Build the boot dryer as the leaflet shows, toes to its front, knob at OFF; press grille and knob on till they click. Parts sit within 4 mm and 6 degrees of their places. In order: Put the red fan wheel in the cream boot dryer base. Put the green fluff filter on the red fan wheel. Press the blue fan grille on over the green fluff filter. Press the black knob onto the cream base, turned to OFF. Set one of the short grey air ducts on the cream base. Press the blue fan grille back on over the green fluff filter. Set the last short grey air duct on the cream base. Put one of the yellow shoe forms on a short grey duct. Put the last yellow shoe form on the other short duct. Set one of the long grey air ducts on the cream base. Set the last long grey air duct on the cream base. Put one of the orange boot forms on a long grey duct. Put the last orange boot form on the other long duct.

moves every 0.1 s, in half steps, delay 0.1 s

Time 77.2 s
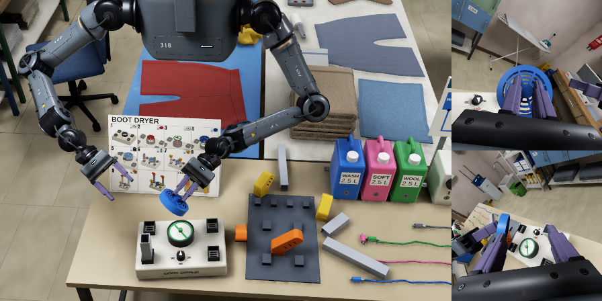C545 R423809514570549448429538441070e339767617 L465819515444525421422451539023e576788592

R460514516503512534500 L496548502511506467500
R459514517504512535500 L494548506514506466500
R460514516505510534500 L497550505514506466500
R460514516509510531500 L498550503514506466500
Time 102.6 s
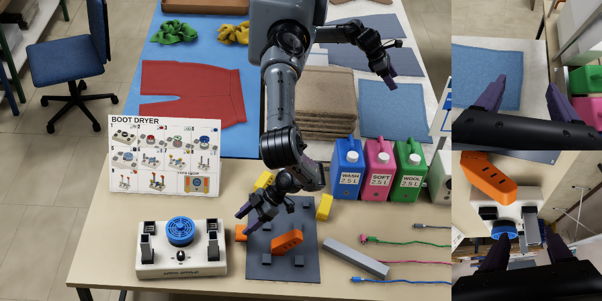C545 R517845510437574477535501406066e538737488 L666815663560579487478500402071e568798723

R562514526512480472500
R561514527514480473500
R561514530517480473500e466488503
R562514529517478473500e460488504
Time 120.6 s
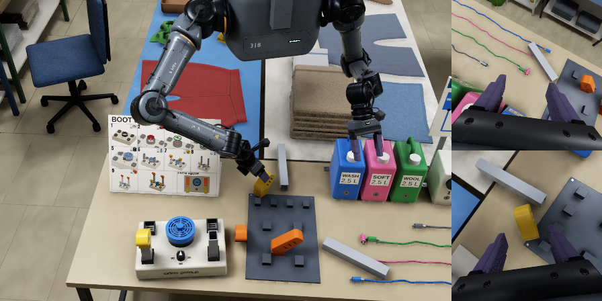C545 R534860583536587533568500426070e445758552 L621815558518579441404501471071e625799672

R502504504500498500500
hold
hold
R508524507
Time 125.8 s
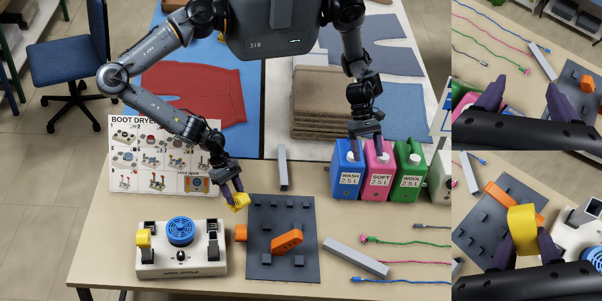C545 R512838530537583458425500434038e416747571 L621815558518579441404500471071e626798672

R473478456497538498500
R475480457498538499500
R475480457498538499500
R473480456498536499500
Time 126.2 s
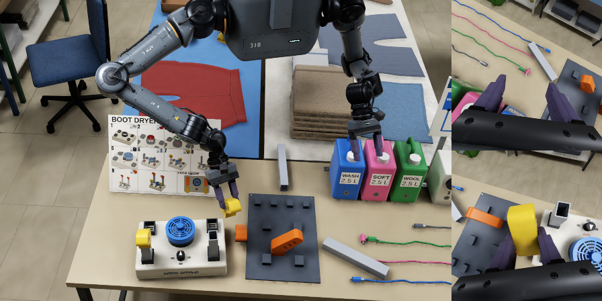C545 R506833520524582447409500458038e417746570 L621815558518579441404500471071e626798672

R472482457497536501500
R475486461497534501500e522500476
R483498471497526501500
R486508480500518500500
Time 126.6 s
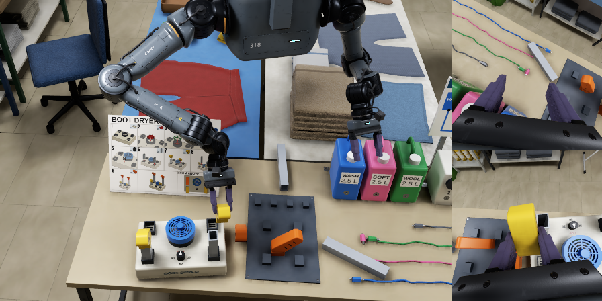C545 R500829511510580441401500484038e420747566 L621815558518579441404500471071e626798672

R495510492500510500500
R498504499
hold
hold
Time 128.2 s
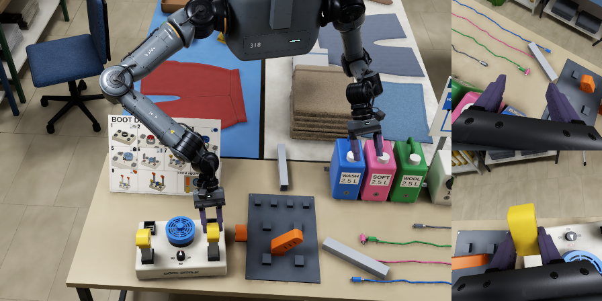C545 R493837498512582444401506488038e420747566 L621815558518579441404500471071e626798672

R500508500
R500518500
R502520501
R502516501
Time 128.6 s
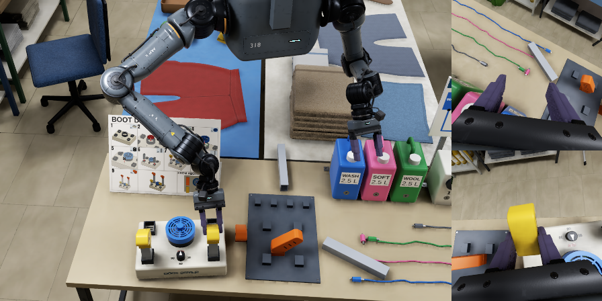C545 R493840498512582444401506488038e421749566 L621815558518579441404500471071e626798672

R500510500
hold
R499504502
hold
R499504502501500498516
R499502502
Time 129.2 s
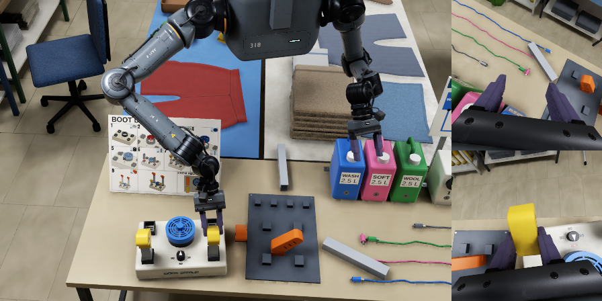C545 R494841498512582444401506488038e421749566 L621815558518579441404500471071e626798672

R499500502502500501522
hold
hold
hold
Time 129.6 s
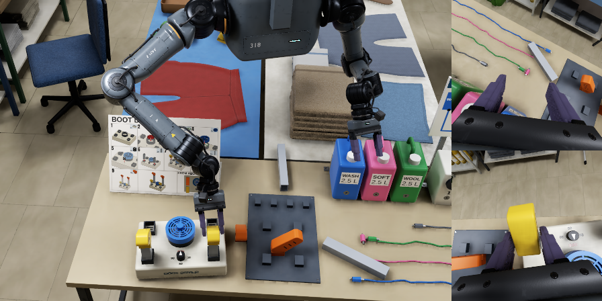C545 R493841498512582444401506488052e421749566 L621815558518579441404500471071e626798672

hold
hold
R496478514
R495454527
R499434532
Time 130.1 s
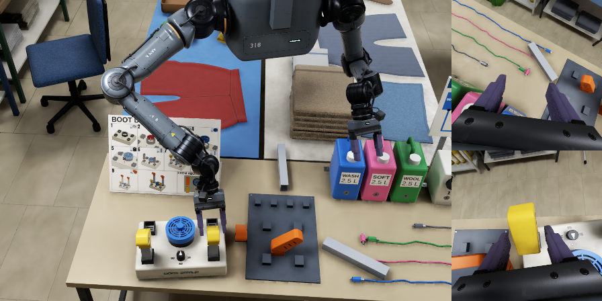C545 R493838500512582444401506488060e418746567 L621815558518579441404500471071e626798672

R513424524
R543438491497500501500
R572462459496500502510
R587480445498500503500e580518427
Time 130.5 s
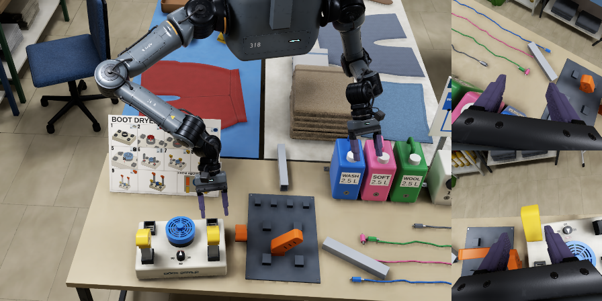C545 R499824502512581443401506488060e422745562 L621815558518579441404500471071e626798672

R589490442498500503500e588516429
R589500442498500503500
R588510444496500502500
R582528447496500502500
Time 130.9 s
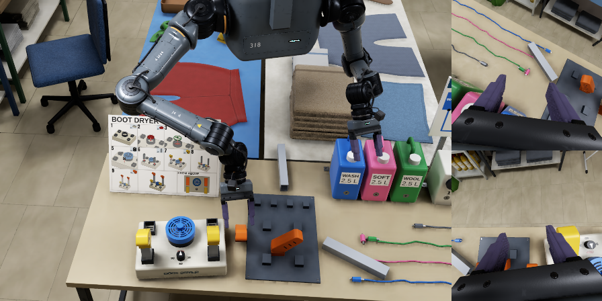C545 R516822491510581442401504488070e437748551 L621815558518579441404500471071e626798672

R571550452496500502500
R554570465496500502500
R534582479
R519574488497500501500
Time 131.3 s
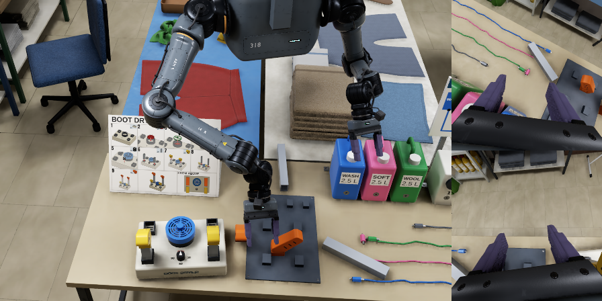C545 R532833480508580440401501488070e455754545 L621815558518579441404501471071e626798672

R511556493497498501500
R505530496
hold
hold
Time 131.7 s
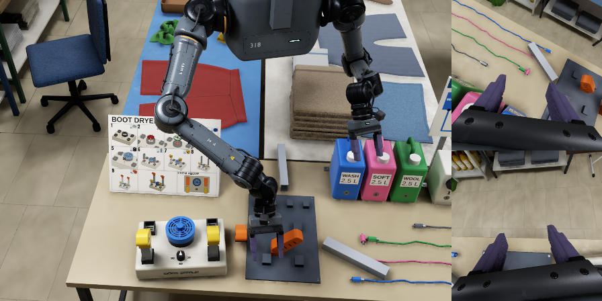C545 R535845478508579439401501487070e462759545 L621815558518579441404500471071e626798672

hold
B500500501
B499498507
B498494518
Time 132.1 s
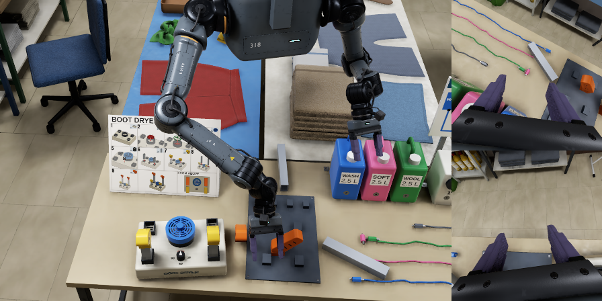C545 R536845478509579439401501487070e462759545 L621815558518579441404500471071e626798672

B496490531
B495486542
B494482552
B494479561
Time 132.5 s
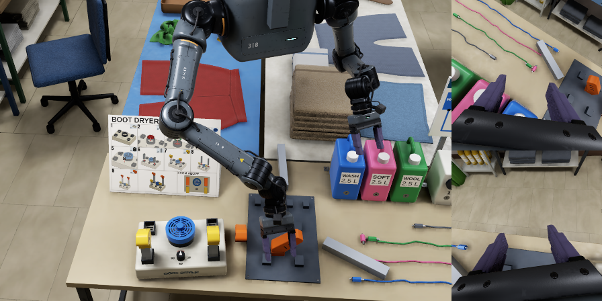C545 R548845479515579440403501476070e466759540 L625815568525579443408500461071e619798680

B493477568
B492476573
B492475575
B492475574
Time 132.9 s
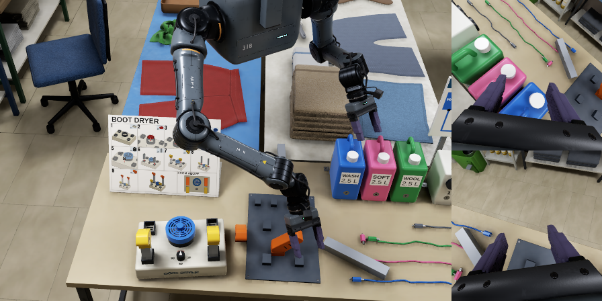C545 R571845486527579445410501456070e478759527 L628815588536579450418500442071e599798696

B493476572
B493477568
B494480561
B494483552
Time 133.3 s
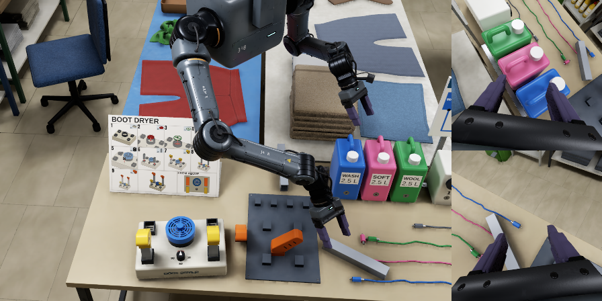C545 R594845497539579452422501438070e494759517 L626815609546579459433500426071e574798709

B495486541
B497490530
B498494518
hold
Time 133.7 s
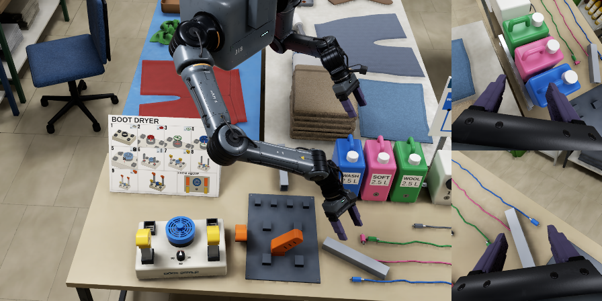C545 R604845505544579457430500429070e505759513 L623815620551579465442500418071e557798714

hold
hold
hold
hold
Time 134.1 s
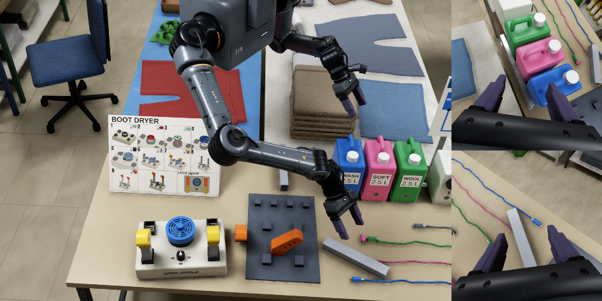C545 R604845505544579457430501429070e505759513 L624815620551579465442500418071e557798714

R491528515502494504500
R481556531506488509500
R474576543510486511500
R474582547510484511500
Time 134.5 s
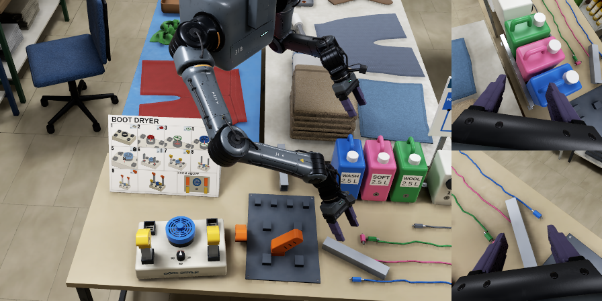C545 R601855511543583464435500424070e505762514 L623815620551579465442500418071e557798714

R471584548509484512500
R473578544507484511500
R480564532505488510500
R488548516503492507500
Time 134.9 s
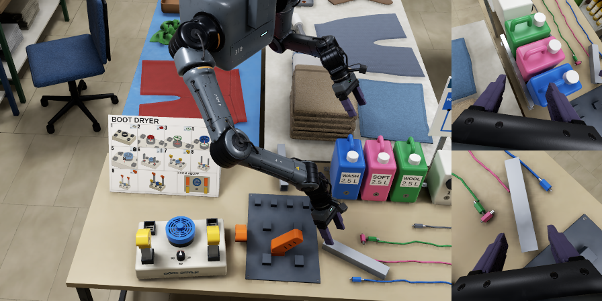C545 R596871519539588472443499418070e506767518 L623815621551579465442500418071e557798714

R495526509
hold
hold
hold
hold
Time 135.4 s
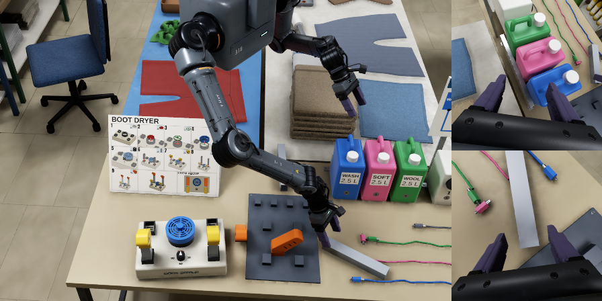C545 R595876521538589474445499416070e507769521 L623815620551579465442500418071e557798714

R509524494
R514546488502500501500
R510548495
R504536498
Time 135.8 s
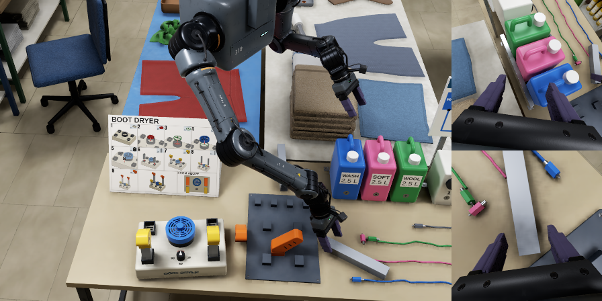C545 R597882519538589475445499416070e510772524 L623815621551579465442501418071e557798714

R498520499
R500506500
hold
R501500498500500500460
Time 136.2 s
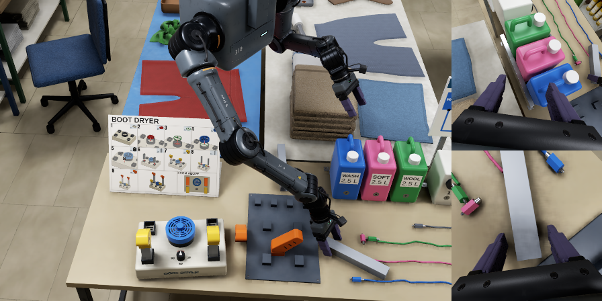C545 R597886519538589475445499416070e513774528 L623815620551579465442500418071e557798714

R500500500500500500460
R500500500500500500460
hold
hold
R500498500500500500460
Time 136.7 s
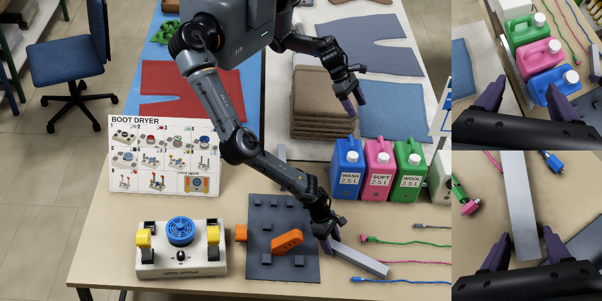C545 R597886519538589475445499416049e513774528 L623815620551579465442500418071e557798714

R500498500500500500460
R500500500500500500490
R500500500500500500490
R500500500500500500490
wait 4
R498468499500502500500
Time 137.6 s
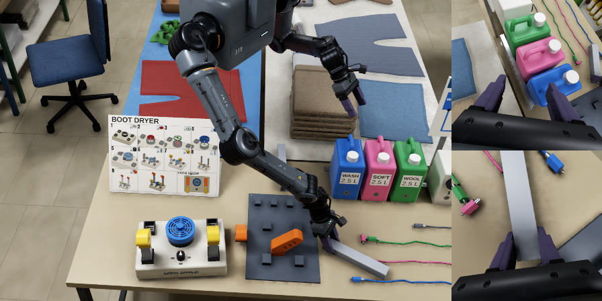C545 R597886519538589475445499416037e513774528 L623815620551579465442500418071e557798714

R496438500502506501500
R492428498506516509500
R487430502511526513500
R486430503512530514500
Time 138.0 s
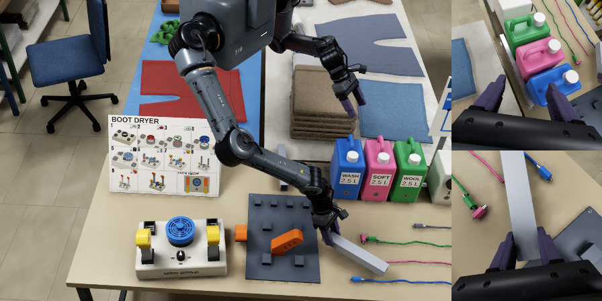C545 R595873519532591475438500421037e510770522 L623815620551579465442500418071e557798714

R483432501514532516500
R483430501515532514500
R484430504515532514500
R482432503518532513500e520474494
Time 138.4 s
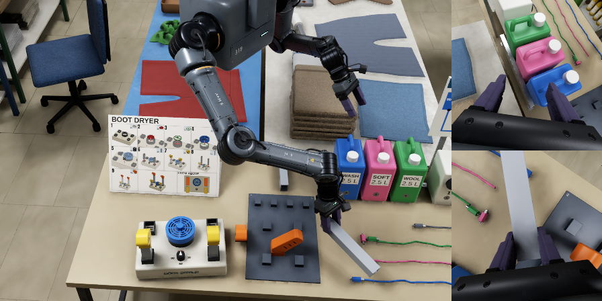C545 R591858519516596479421500438037e511766520 L623815620551579465442500418071e557798714

R484432504519532511500e520470491
R484430504517532510500e519462488 Le502498501
R484430507517532510500e517452484
R482430506518532509500e511446478
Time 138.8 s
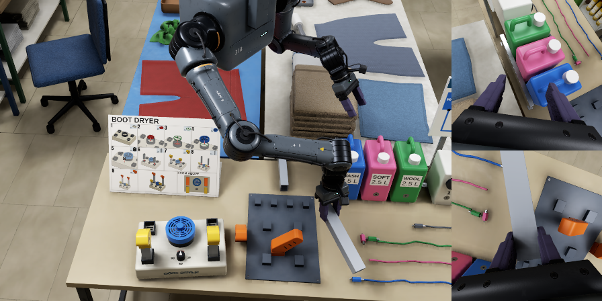C545 R588843520505599490409500459037e514759518 L623815620551579465442500418071e557798714

R480430506519532507500e501438472
R475432506520532505500e489432468
R471434508520532505500e479436466 Le500500500
R463438508521532504500e464448466
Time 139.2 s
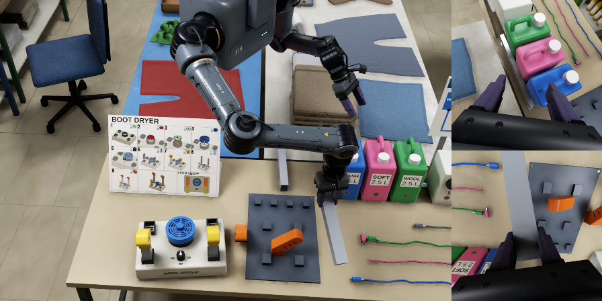C545 R583828522499600504402500482037e514746512 L624815621551579465442500418071e558798714

R456442506522532502500e450458467 Le497502498
R453448509521532501500e438462467
R446454512521532501500e429480471
R442462511522532499500
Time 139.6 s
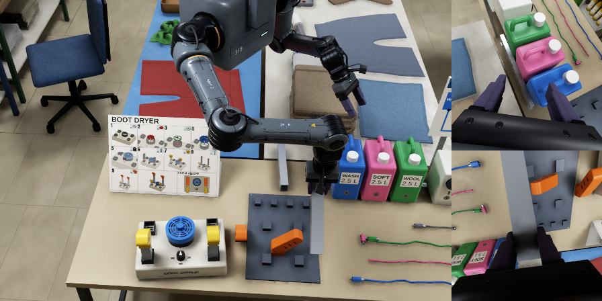C545 R573816524501598519400500507037e504736504 L623815620551579465442500418071e557798714

R438470509521532496500
R435478510520532494500
R434484509520532494500
R434490509520532494500
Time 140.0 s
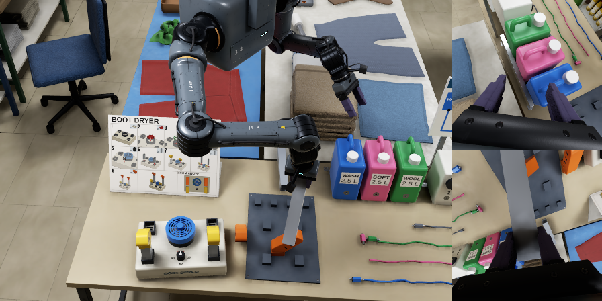C545 R560810526511594532405500531037e483737500 L623815620551579465442500418071e556798713

R435494507519530493500
R435496507518530490500
R435496507518532490500
R435496507516532489500
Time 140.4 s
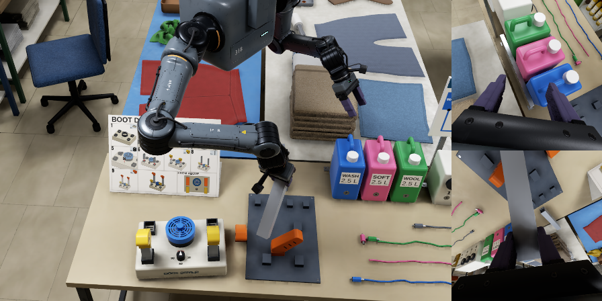C545 R543809527528587542417500556037e452736502 L623815620551579465442500418071e556799713

R436498505516532489500
R436498505516532486500
R436496505514530485500
R434498504514530485500
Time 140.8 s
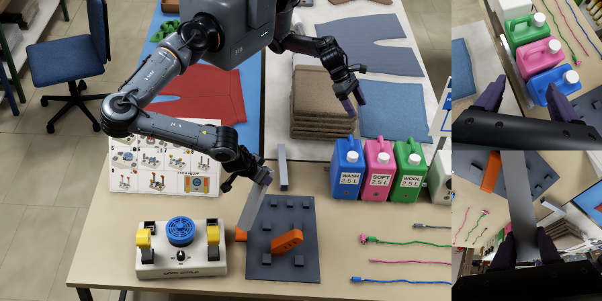C545 R531808529544579543431500572037e433729509 L623815620551579465442500418071e556799713

R435498503512532484500
R435498503510532483500
R436498501510532483500
R436500501510532483500e457452556
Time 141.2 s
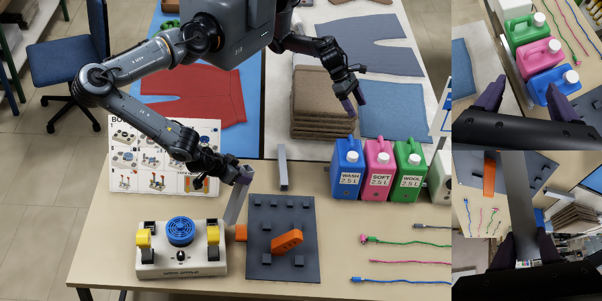C545 R516808529563569537450500586037e416715522 L623815620551579465442500418071e556798713

R436502501509532482500
R436504501507532481500
R436508498504530482500
R440516499504530482500
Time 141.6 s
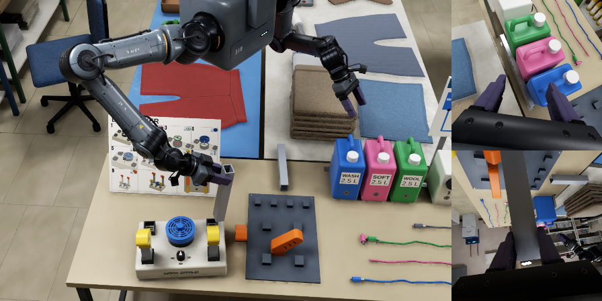C545 R502808529579557523472499596037e408705533 L623815620551579465442500418071e557798714

R447524498504530482500
R463530499501522487500
R479530499501514491500
R494518499500508496500
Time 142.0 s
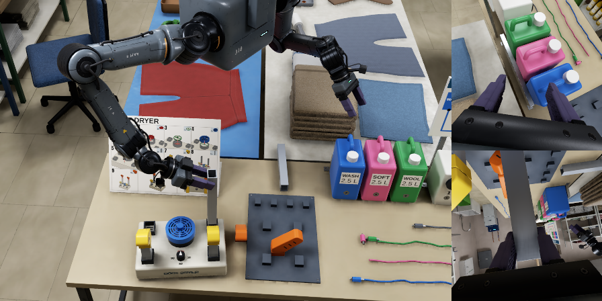C545 R492814529588547508491500600037e406707535 L623815621551579465442500418071e557798714

R498506499
hold
hold
R493502508494500494500
R486504515488500488500
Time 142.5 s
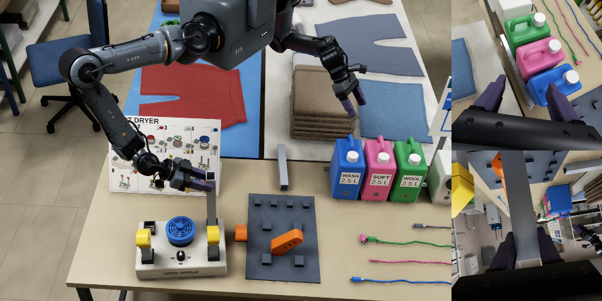C545 R491816529589546506493500600037e407709533 L623815620551579465442500418071e557798714

R480506521488500486500e515524476
R480506521488500486500e524530465
R484504518489500487500e525536466
R486504515490500489500
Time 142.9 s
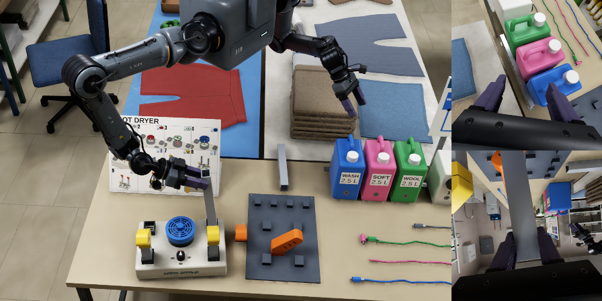C545 R488817533593537503493509599037e410714528 L623815620551579465442500418071e557798714

R492508509
R498512503499500497500
R493510508e514516485
R487504513e511508490
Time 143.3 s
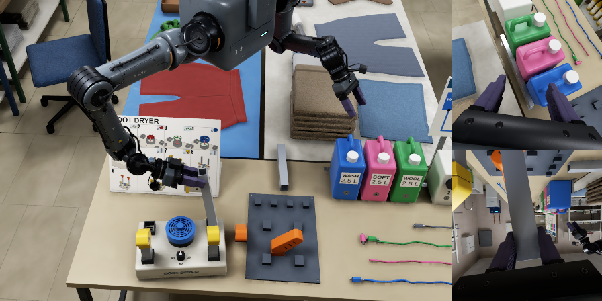C545 R486819535595532501494514599037e413720524 L623815620551579465442500418071e557798714

R492502505502500504500e501494498 Le502500501
R507502492508500507500e495480504
R519504484513500513500e491466511
R525506478516500517500e489464514
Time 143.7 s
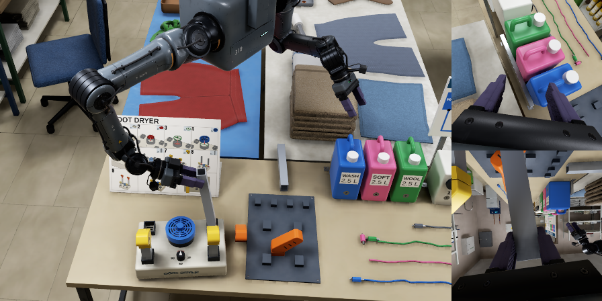C545 R485819535594534501494513599037e414720523 L623815620551579465442500418071e557798714

R526506476516500517500e494472510
R525506478513500513500e496482507
R516504486508500507500
hold
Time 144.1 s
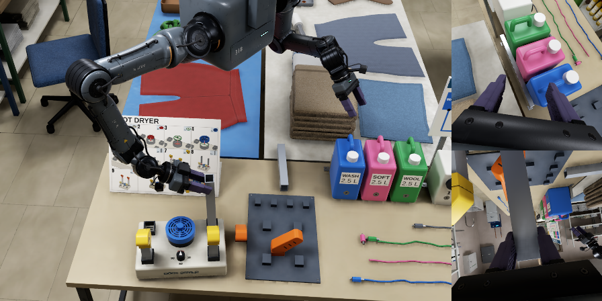C545 R491821530589545506493500600037e412713526 L623815620551579465442500418071e556799713

hold
R501506498
R503514499
R503516499
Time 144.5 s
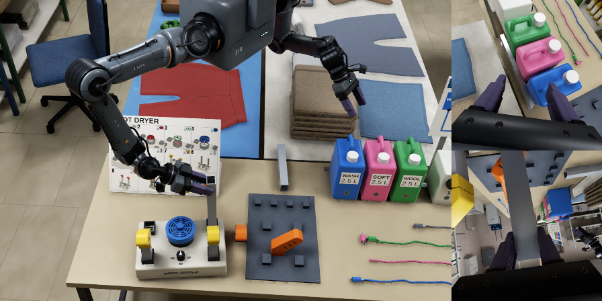C545 R492821529589546506493500600037e413714525 L623815620551579465442500418071e556799713

R503514499
R501508498
hold
hold
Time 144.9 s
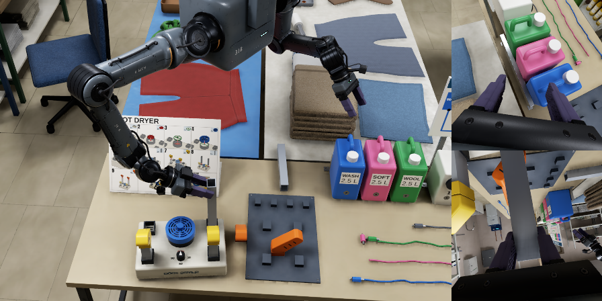C545 R492824529589546506493500600037e414717524 L623815620551579465442500418071e556798713

R503500499500500500516
R503500499500500500522
hold
hold
